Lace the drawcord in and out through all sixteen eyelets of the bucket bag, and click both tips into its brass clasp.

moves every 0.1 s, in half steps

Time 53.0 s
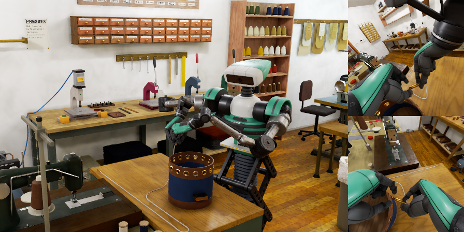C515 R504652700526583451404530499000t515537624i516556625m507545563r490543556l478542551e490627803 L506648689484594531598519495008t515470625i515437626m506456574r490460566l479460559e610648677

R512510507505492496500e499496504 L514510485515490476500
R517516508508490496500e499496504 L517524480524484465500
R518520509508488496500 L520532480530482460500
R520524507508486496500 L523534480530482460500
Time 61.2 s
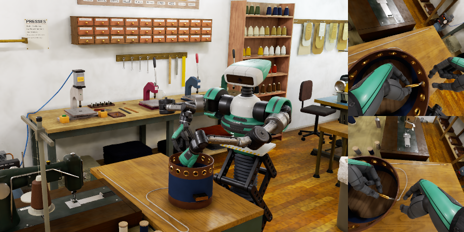C515 R516663698539589476408537486005t515533625i516562626m506544574r490540566l478539559e491627792 L522668675525553581577438516000t515462624i516444626m506455563r490457556l478458551e603638679

hold
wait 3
Rt500498500i499501500 L504492485
R501496498502498501500 L505486474501498498500
R506480492503484502500 L511478486508486493500
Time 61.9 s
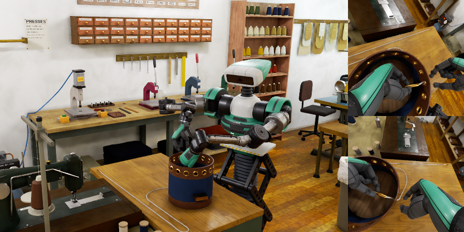C515 R516663698539589476408537485007t515531625i515562626m506544574r490540566l478539559e491627792 L523667672525552582577438517000t515462624i516444626m506455563r490457556l478458551e601636679

R511462486504466505500 L516476505512474487500
R517452478504456508500 L524472515515464484500e564538466
R519452475506452509500 L529470522515458484500e575538464
R522454474506448509500 L532472527516456485500e579540469
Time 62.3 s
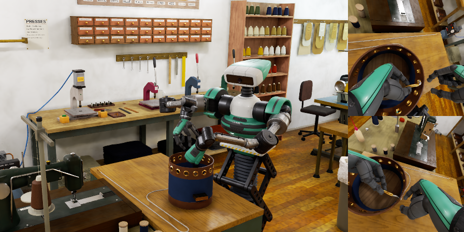C515 R518655695540591489413534464008t515531625i515563626m506544574r490540566l478539559e492623786 L526662674512544589566430526000t515462624i516444626m506455563r490457556l478458551e613642673

R522456474503448510500 L534470528516454485500
R521464476501452508500 L532472527517456488500
R520470477500460507500 L529472525514462491500
R516488485501472506500 L520482517509476494500
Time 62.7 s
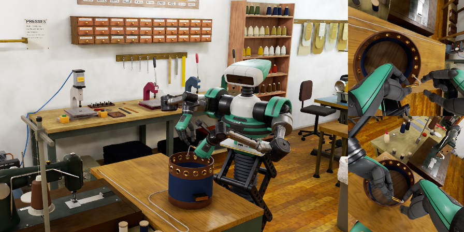C515 R523646689534594506431530434008t515531625i515563626m506544574r490540566l478539559e494620780 L532655681483533593547420537000t515462624i516444626m506455563r490457556l478458551e628650669

R514506495500486503500 L508490509505488496500
R510520500500494500500 L502496504
R508524503
R505516504 L500500500500500500500
